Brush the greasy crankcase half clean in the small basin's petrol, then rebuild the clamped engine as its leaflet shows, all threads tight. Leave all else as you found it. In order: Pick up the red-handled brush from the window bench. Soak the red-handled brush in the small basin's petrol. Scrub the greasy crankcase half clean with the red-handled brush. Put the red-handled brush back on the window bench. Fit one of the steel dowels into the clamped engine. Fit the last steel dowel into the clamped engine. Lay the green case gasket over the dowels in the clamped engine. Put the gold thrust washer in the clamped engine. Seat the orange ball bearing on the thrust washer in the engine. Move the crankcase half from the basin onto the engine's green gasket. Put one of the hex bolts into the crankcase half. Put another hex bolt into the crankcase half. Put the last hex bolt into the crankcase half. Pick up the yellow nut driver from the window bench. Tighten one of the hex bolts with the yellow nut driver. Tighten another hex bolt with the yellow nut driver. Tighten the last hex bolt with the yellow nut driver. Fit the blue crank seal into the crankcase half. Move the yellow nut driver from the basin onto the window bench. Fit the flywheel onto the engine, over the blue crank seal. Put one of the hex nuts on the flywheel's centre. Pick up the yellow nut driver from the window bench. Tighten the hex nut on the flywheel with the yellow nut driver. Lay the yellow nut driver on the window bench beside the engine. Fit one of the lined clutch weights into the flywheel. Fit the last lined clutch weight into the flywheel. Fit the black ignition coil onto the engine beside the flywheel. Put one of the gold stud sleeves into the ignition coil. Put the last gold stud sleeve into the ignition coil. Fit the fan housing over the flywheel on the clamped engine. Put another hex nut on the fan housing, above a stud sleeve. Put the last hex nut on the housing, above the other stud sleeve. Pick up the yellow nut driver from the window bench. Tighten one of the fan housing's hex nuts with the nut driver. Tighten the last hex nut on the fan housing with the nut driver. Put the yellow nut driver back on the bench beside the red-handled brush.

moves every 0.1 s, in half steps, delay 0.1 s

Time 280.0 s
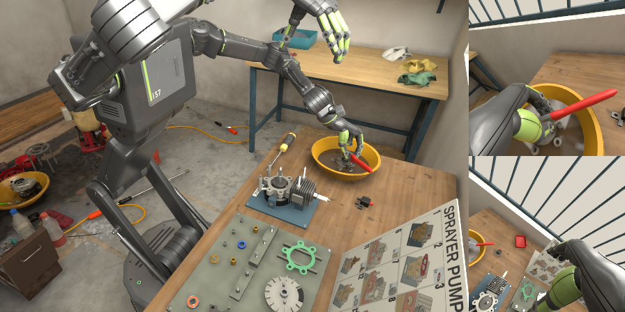C537 R538547404499600500587501451096t515488623i521606624m504606625r487607622l472604602e463525366 L596648448511592463403501474007t513461624i524440624m507438624r489457556l478458551e537592530

L490498497
L527496509i496520491m495516492e504490496
L504496500
L467496491
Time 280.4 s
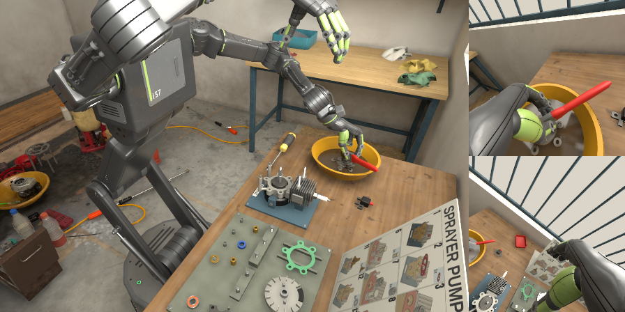C537 R538547404499600500587501451096t515488623i521606624m504606625r487607622l472604602e463525366 L596648448511592463403501474007t517462624i523440624m509440624r489457556l478458551e537591530

L488498497
L527496509
L506496503t504462478m500512493
L467496491
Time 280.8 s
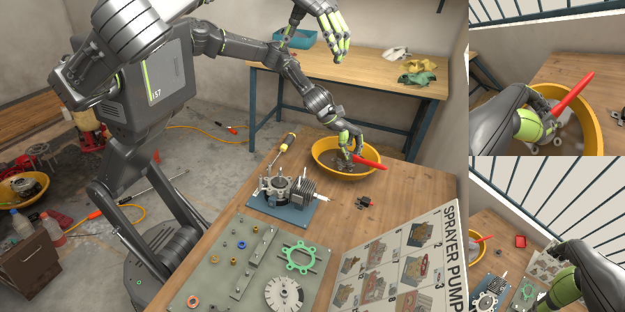C537 R538547404499600500587501451096t515488623i521606624m504606625r487607622l472604602e463525366 L596648448511592463403501474006t520462624i521438625m506443623r489457556l478458551e537591530

L490498497
L527496507t501463479m499511494
L504496500
L467498493
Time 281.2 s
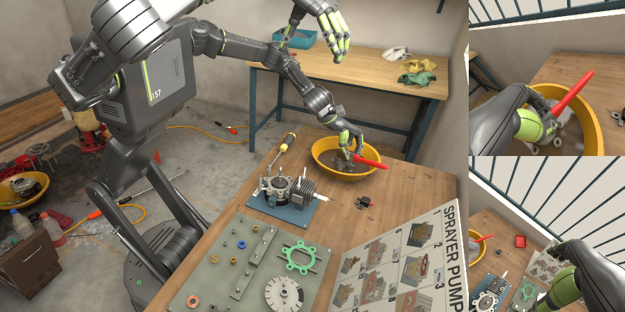C537 R538547404499600500587501451096t515488623i521606624m504606625r487607622l472604602e463525366 L596648448511592463403501474006t520461624i521438625m507442623r489457556l478458551e537592530

L490498499
L529496509t500463479e505492494
L520496504e505492494
L486496495e500500500
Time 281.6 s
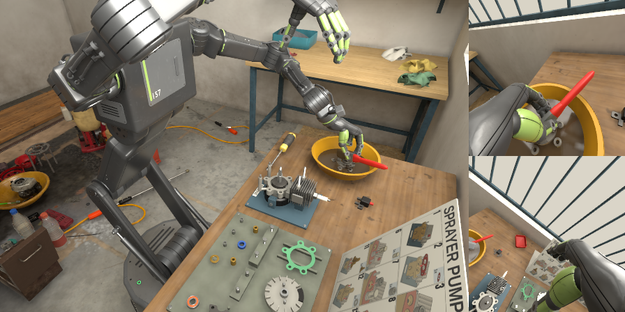C537 R538547404499600500587501451096t515488623i521606624m504606625r487607622l472604602e463525366 L596648448511592463403501474006t520461624i521438625m507442623r489457556l478458551e537591530

Le500502500
L490496499t500463479
hold
hold
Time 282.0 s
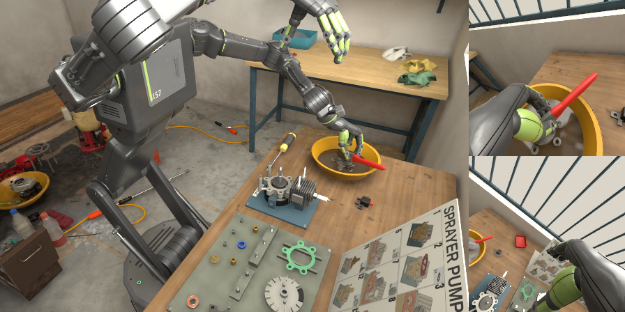C537 R538547404499600500587501451096t515488623i521606624m504606625r487607622l472604602e463525366 L594648447511592463403501474006t518461624i521438625m507441623r489457556l478458551e537591530

L498488500
L496476500
L496470500t501464480i499521491
L498472500
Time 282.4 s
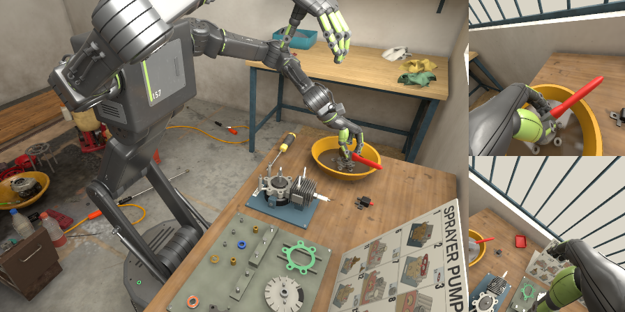C537 R538547404499600500587501451096t515488623i521606624m504606625r487607622l472604602e463525366 L594646448510592463403500474007t517461624i522439625m507440623r489457556l478458551e537590531

L498482500
Li495518492m497518492
hold
hold
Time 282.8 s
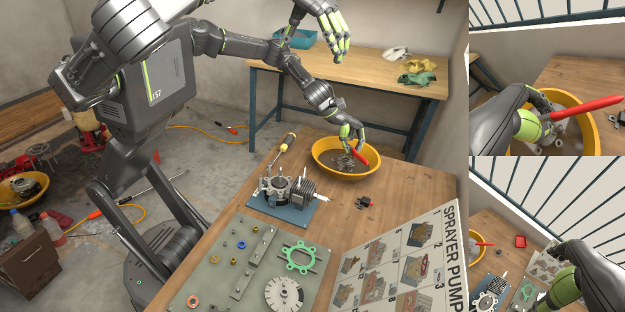C537 R538547404499600500587501451096t515488623i521606624m504606625r487607622l472604602e463525366 L594643448511592463403501474006t512460623i525441624m507437625r489457556l478458551e537589531

L494484499490500499500t508465481m500520491
L488470501480500500500
L478476500474502501500
L470488499468502501500
